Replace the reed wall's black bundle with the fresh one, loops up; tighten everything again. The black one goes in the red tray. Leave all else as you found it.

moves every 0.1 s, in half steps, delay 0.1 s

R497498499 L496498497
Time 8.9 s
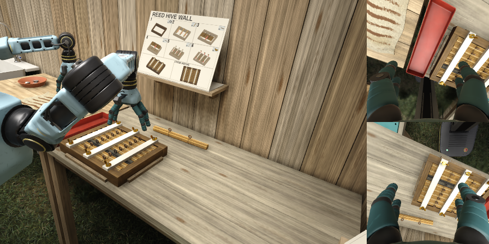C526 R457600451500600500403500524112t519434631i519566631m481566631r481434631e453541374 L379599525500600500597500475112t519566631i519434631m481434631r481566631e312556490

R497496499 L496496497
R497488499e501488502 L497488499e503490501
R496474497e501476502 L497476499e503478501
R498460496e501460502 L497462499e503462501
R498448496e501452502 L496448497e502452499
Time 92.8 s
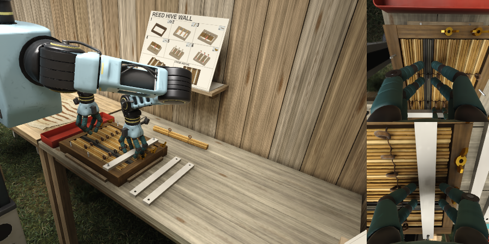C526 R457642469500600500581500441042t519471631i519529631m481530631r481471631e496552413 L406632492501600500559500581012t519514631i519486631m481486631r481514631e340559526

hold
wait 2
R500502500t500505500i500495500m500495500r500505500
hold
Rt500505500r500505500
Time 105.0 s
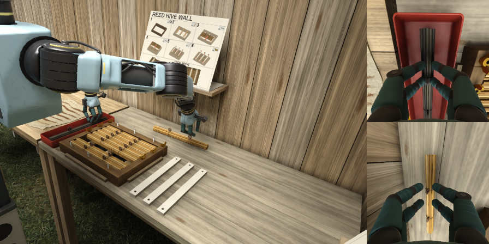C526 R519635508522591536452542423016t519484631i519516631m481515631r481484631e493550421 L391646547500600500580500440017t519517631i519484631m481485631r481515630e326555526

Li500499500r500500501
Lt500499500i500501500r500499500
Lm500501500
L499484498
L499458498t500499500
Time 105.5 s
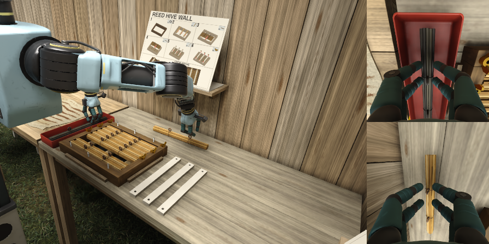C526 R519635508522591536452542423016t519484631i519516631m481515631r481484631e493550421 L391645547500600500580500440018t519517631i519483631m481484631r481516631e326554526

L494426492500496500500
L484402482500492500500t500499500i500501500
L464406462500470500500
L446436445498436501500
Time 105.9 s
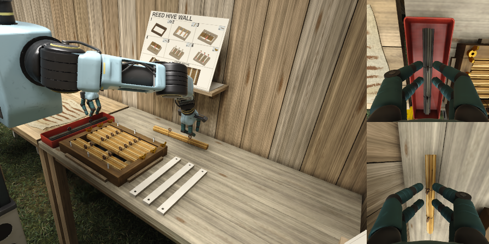C526 R519635508522591536452542423016t519484631i519516631m481515631r481484631e493550421 L389632544500600501583500445017t519516631i519484631m481484631r481516631e319549526

L432466432498406501500
L424486425498388501500
L422492421498382501500
L422494421498380501500
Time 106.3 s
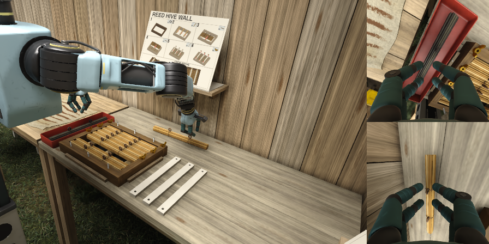C526 R519635508522591536452542423016t519484631i519516631m481515631r481484631e493550421 L377627533501600501600499500016t519516631i519484631m481484631r481516631e305546520

L425496422498382501500
L426496424498386501500
L434496431498398501500
L444496441498414501500
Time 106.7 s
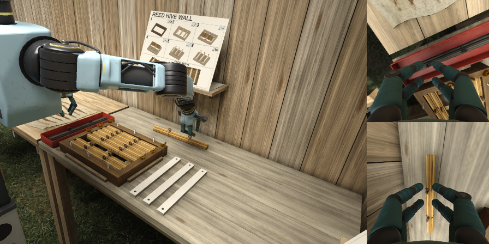C526 R519635508522591536452542423016t519484631i519516631m481515631r481484631e493550421 L365626520501600501579499562016t519516631i519484631m481484631r481516631e293544512

L461498460499440503500
L478498475499466503500
hold
L498500496498496501500
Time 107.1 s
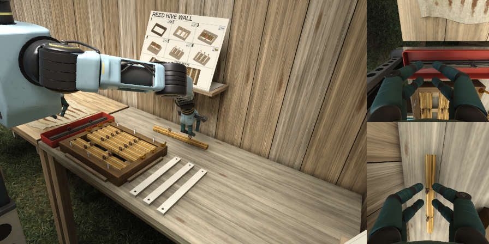C526 R519635508522591536452542423016t519484631i519516631m481515631r481484631e493550421 L360626515500600501559499581016t519516631i519484631m481484631r481516631e289542509

hold
hold
R501514506
R505532518502500499500
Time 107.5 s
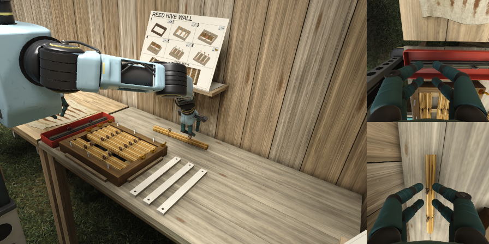C526 R519635508522591536452542423016t519484631i519516631m481515631r481484631e492551421 L360626515500600500559500581016t519516631i519484631m481484631r481516631e289542509

R509548527503500496500
R512554527
R511548521
R507538514502502499500
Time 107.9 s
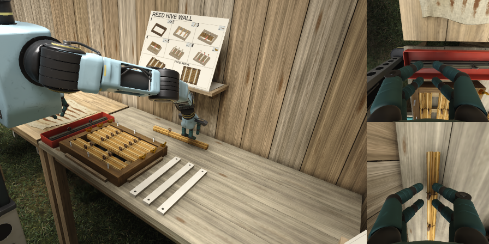C526 R521644513523590537453543423016t519484631i519516631m481515631r481484631e485558428 L360626515500600500559500581016t519516631i519484631m481484631r481516631e289542509

R505524504
hold
R501502497
hold
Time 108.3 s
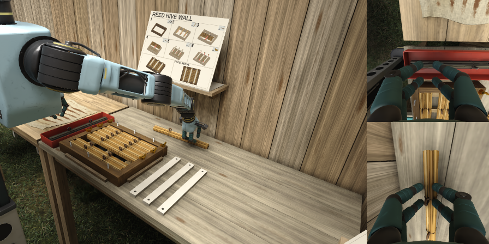C526 R522647514523590537452544424016t519484631i519516631m481516631r481484631e482562431 L360626515500600500559500581016t519516631i519484631m481484631r481516631e289542509

hold
Rt500505500i500496500m500496500r500504500
hold
Rt500505500i500496500m500498500
Rt500506500i500496500m500501500r500499500
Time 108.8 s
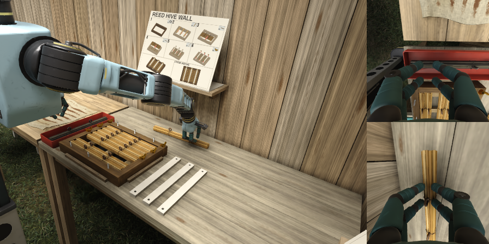C526 R522647514523590537452544424008t519488631i519513631m481514631r481486631e482562431 L360626515500600500559500581016t519516631i519484631m481484631r481516631e289542509

Rt500505500i500496500r500498500
Rt500506500i500496500
Ri500496500
Ri500495500
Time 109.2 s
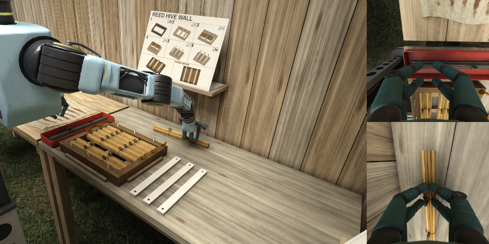C526 R522647514523590537452544424000t519495631i519509631m481515631r481484631e482562431 L360626515500600500559500581016t519516631i519484631m481484631r481516631e289542509

Ri500495500
Rt500504498i500495498m500494498r500506498
Rt500507497i500492496m500491497r500510497
Rt500504498i500496497m500495498r500505498
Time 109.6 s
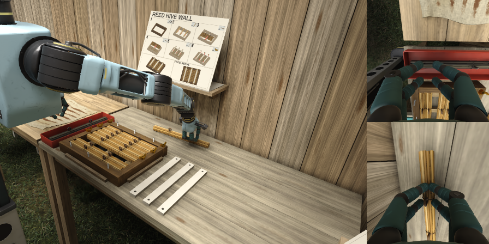C526 R522647514523590537452544424000t519495631i519508631m481511630r481487630e482562431 L360626515500600500559500581016t519516631i519484631m481484631r481516631e289542509

R498496496t500504498r500503499
R497490495i500495498r500501500
R495482491m500499500
R490472485498500501500i500495498
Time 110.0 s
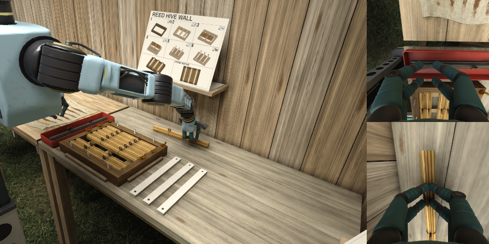C526 R522646514523590537452544424000t519496631i519509631m481510629r481489630e483560430 L360626515500600500559500581016t519516631i519484631m481484631r481516631e289542509

R485458476493500504500
R479444468489500508500t500503499
R473430462481500512500
R468420456475500517500
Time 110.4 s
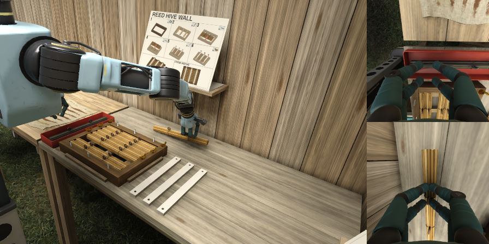C526 R519638509521592532451538422000t519496631i519509631m481510630r481489630e490553425 L360626515500600500559500581016t519516631i519484631m481484631r481516631e289542509

R461416448470500520500t500502499i500496498
R456416442466500522500
R455424440466498522500
R456434442466498522500
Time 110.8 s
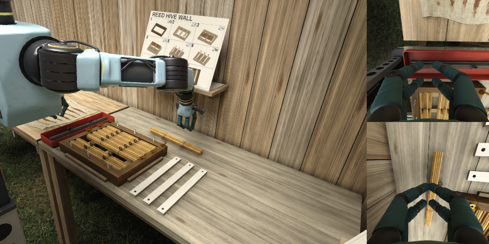C526 R512624500510598516448519417000t519496631i519509631m481509629r481490630e494544420 L360626515500600500559500581016t519516631i519484631m481484631r481516631e289542509

R464450449472500519500
R473468462477500517500
R483484475483500511500
hold
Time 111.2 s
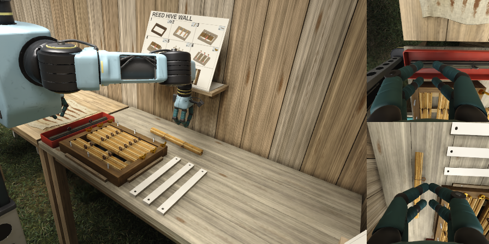C526 R507618493501600502447502415000t519496631i519509631m481509629r481490630e495541419 L360626515500600500559500581016t519516631i519484631m481484631r481516631e289542509

R495496494
R498498496
hold
hold
Rt500502499
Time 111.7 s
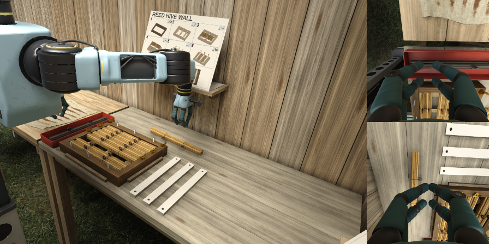C526 R506618493500600500447500415000t519496631i519509631m481509629r481490630e494541420 L360626515500600500559500581016t519516631i519484631m481484631r481516631e289542509

hold
R501500497
hold
R500500496
Ri500497498
hold
Rt500501499
hold
R504506498504502498500t500499499i500499499m500502500r500499500
R509520500507502496500t500490501i500508501m500508501r500492501e500502500
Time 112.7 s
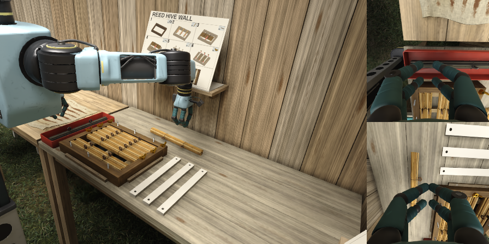C526 R507618493500600500447500415000t519495630i519509630m481509629r481490630e495541420 L360626515500600500559500581016t519516631i519484631m481484631r481516631e289542509

R519538501511504492500t500479501i500517501m500516502r500485501
R526556502517506489500t500478500i500519501m500517501r500484501
R531568504522510486500t500485500m500512501
R536576504525510483500
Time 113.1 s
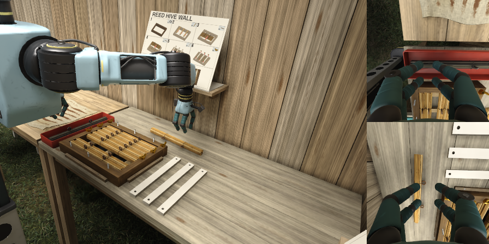C526 R511626494506599508444510418036t519473631i519526631m481525631r481475631e495544419 L360626515500600500559500581016t519516631i519484631m481484631r481516631e290542509

R534574505525510483500
R531566504523508483500i500501500
R524556503518506486500
R519544501515506490500t500501500i500499500
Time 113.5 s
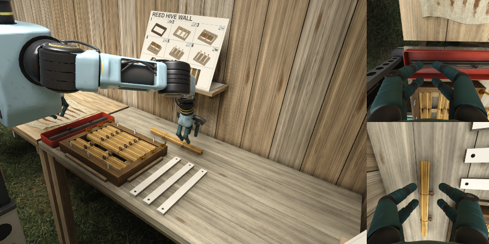C526 R516638495515597520442525423041t519471631i519528631m481527631r481473631e495549417 L360626515500600500559500581016t519516631i519484631m481484631r481516631e290542509

R513530502511504492500
R507516501
hold
hold
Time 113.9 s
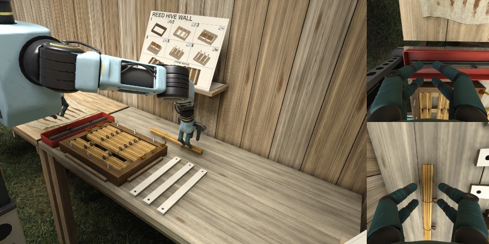C526 R518642496519595524442531425039t519472631i519528631m481527631r481473631e494551417 L360626515500600500559500581016t519516631i519484631m481484631r481516631e290542509

hold
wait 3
R506522503500502500500
R512544510
R515556512500504500500
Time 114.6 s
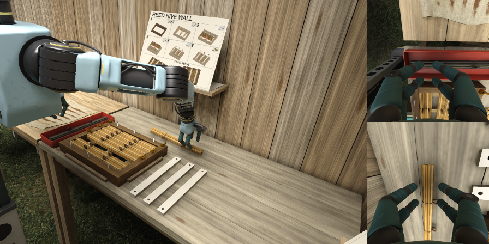C526 R519645496519595524441531425039t519472631i519528631m481527631r481473631e493554419 L360626515500600500559500581016t519516631i519484631m481484631r481516631e290542509

R511550512
R506532508
hold
hold
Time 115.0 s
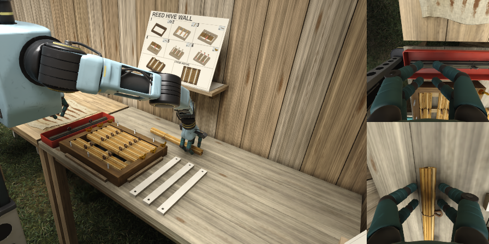C526 R521652498519595524440530426039t519472631i519527631m481527631r481473631e488559423 L360626515500600500559500581016t519516631i519484631m481484631r481516631e290542509

R501502497
Rm500501500
hold
Rt500506500i500495500m500495500r500505500
hold
Rt500506500
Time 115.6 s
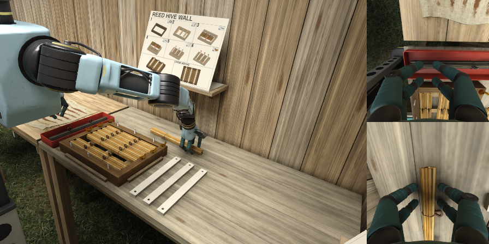C526 R521652498519595524440531426034t519475631i519525631m481525631r481474631e488559424 L360626515500600500559500581016t519516631i519484631m481484631r481516631e290542509

Rt500506500i500495500m500495500r500505500
Rt500501499i500496500m500501500r500505500
Ri500501500m500501500
Rt500506498i500493498m500492498r500506498
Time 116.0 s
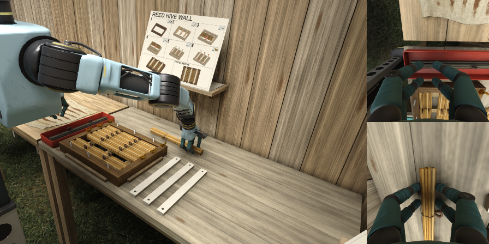C526 R521652498519595524440531426027t519479631i519522631m481523631r481479631e488559423 L360626515500600500559500581016t519516631i519484631m481484631r481516631e290542509

Rt500516495i500478492m500477492r500520492
Rt500524490i500465483m500465483r500532484
Rt500525488i500463479m500463479r500534481
Rt500524489m500464480
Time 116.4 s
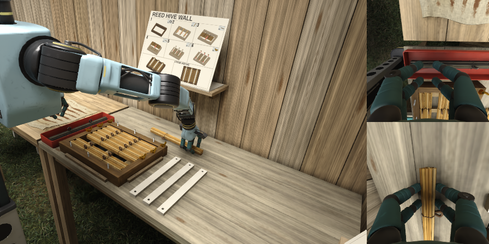C526 R521652498520595524440531426022t519482630i519520631m481521631r481482630e488559423 L360626515500600500559500581016t519516631i519484631m481484631r481516631e290542509

hold
Rr500532482
hold
R498496496
R497492495
R495482491
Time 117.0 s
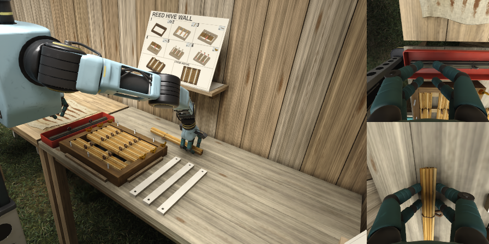C526 R521652498520595524440531426022t519482630i519521631m481521631r481482630e489559423 L360626515500600500559500581016t519516631i519484631m481484631r481516631e290542509

R492472489498500501500
R489458483494500505500
R488446477489500510500
R487432466483500516500
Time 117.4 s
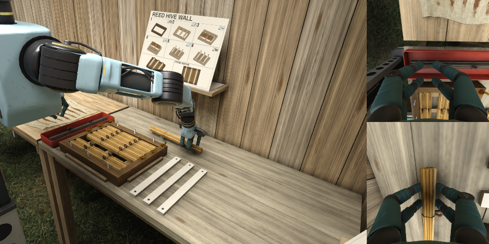C526 R519647496519596522440529426022t519482630i519521631m481521631r481482630e492554420 L360626515500600500559500581016t519516631i519484631m481484631r481516631e289542509

R487426457478500518500
R489428449475498522500
R490436447474498523500t500522490i500463479m500463479
R494448449477500521500
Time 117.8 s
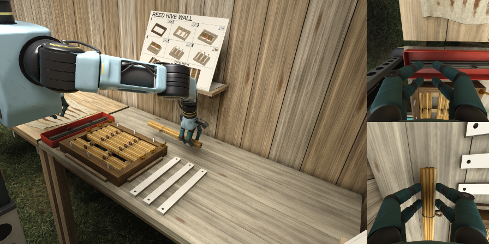C526 R518636489509599511438514423022t519482630i519521631m481521631r481482630e495548416 L360626515500600500559500581016t519516631i519484631m481484631r481516631e290542509

R496464457482500516500
R498478470
R499490480494500505500
hold
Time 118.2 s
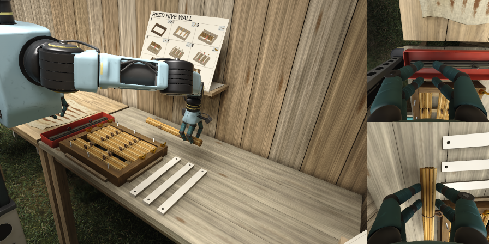C526 R517630483501600501437501422022t519482630i519520631m481521631r481482630e497546413 L360626515500600500559500581016t519516631i519484631m481484631r481516631e290542509

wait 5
R499498498
hold
hold
R497498468
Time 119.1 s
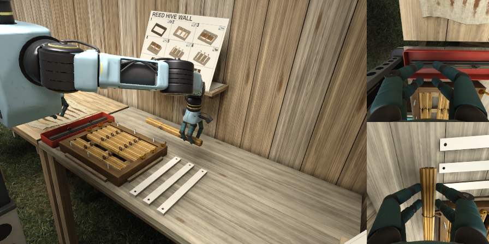C526 R517630482500600500437500422022t519482630i519520631m481521631r481482630e497546414 L360626515500600500559500581016t519516631i519484631m481484631r481516631e290542509

R496498437
R493498397e527476409
R495498374499500503500
R492498360493500508500
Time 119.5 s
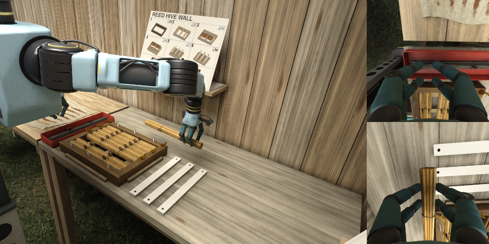C526 R516630471501600500437501422022t519482630i519520631m481521631r481482630e500542400 L360626515500600500559500581016t519516631i519484631m481484631r481516631e289542509

R493498357483500516500t500522491i500463478m500463478
R494498359470498525500
R495500361459498533500
R493500361452496539500
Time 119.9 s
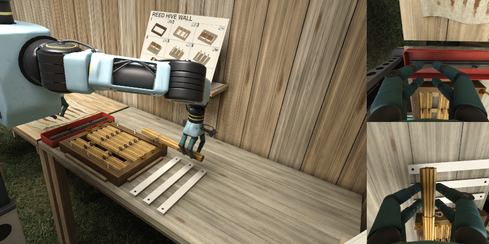C526 R516630448492599490438488422022t519482630i519520631m481520631r481482630e501541386 L360626515500600500559500581016t519516631i519484631m481484631r481516631e290542509

R495500361451496539500
R494500359449496540500
R494500359449498540500
R492500360448498539500
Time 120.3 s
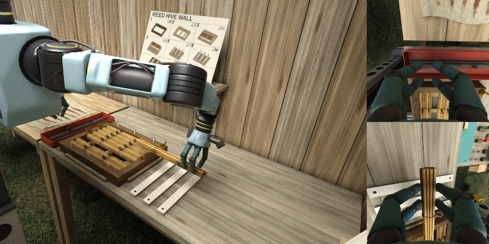C526 R515630424472589463446454430022t519482630i519520631m481520631r481482630e501543384 L360626515500600500559500581016t519516631i519484631m481484631r481516631e290542509

R494504363450496538500
R492530378453496536500
R494560399459496530500
R495584435472498519500
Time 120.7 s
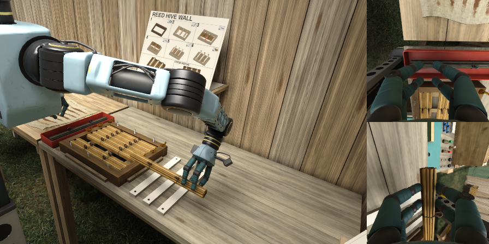C526 R513632401456567441460426446022t519482630i519520631m481520631r481482630e500550387 L360626515500600500559500581016t519516631i519484631m481484631r481516631e290542509

R497592468
R496580488
R498562496
R497536499t500521492r500532483
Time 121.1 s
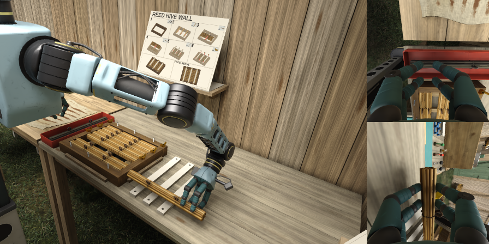C526 R513646395452558435465419453022t519482630i519520631m481520631r481482630e497562397 L360626515500600500559500581016t519516631i519484631m481484631r481516631e290542509

hold
hold
R499500498
hold
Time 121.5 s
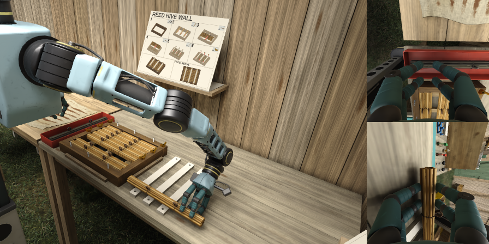C526 R513650395452559435465419453022t519482630i519520631m481520631r481482630e496564398 L360626515500600500559500581016t519516631i519484631m481484631r481516631e290542509

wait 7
R498498501
hold
hold
hold
Rt500516494i500470485m500471485r500525488
Rt500506498i500489496m500489496r500509497
Rt500499500i500501500m500501500r500499500
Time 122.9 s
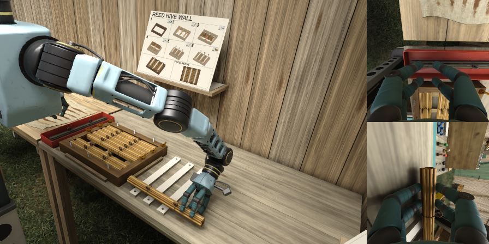C526 R513650396452559435465419453022t519482630i519520631m481520631r481482630e496564398 L360626515500600500559500581016t519516631i519484631m481484631r481516631e290542509

Rt500497500i500503500m500503500r500497500
Rt500497500i500503500m500503500r500497500
hold
Ri500501500
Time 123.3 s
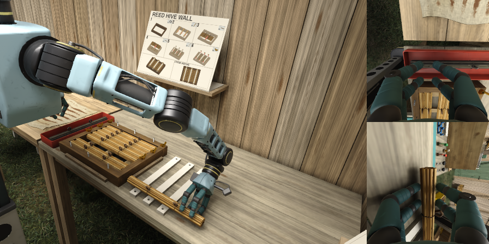C526 R513650396452559435465419453029t519479630i519524631m481524631r481478630e496564398 L360626515500600500559500581016t519516631i519484631m481484631r481516631e290542509

Rt500498500r500498500
Rt500498500
R499496498r500498500
R500494500t500498500i500501500
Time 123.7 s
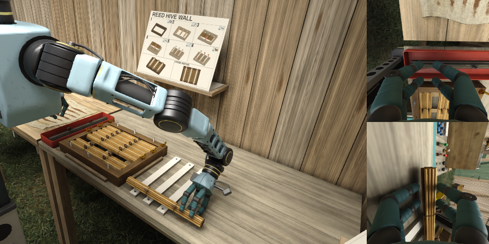C526 R513649396452559435465419453031t519477630i519524631m481524631r481477630e496564398 L360626515500600500559500581016t519516631i519484631m481484631r481516631e290542509

R502494504502500499500m500501500
R504492507504500498500r500499500
R509490513505500497500
R515486519508500494500
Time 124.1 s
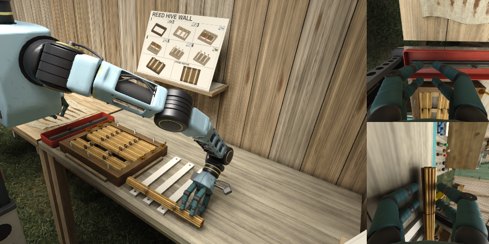C526 R514649396453560435465420452034t519475630i519525631m481525631r481476630e496562398 L360626515500600500559500581016t519516631i519484631m481484631r481516631e290542509

R517476525514500488500e515460485
R517464525522500482500
R513444516534500475500
R505432509544500468500
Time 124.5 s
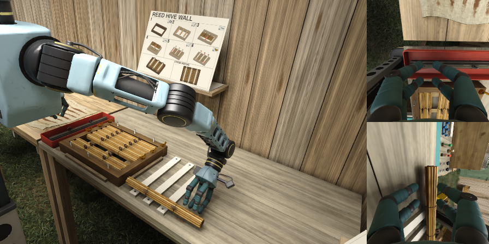C526 R517645401458569441459428445034t519475630i519525631m481525631r481475630e500553391 L360626515500600500559500581016t519516631i519484631m481484631r481516631e290542509

R487432505553500463500
R468440503556502461500
R454448502558502460500
R449456497557502459500
